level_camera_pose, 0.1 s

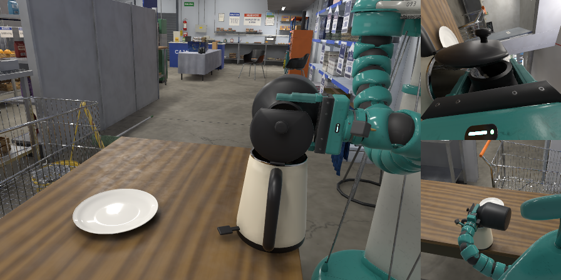R 145 159 588, -97 -1 24, 0 -100 -1, 80. Camera 431, 1 33 94, 100 -3 0
R536540397403499524500400499080

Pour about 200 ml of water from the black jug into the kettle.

R537538399403500524503400509070
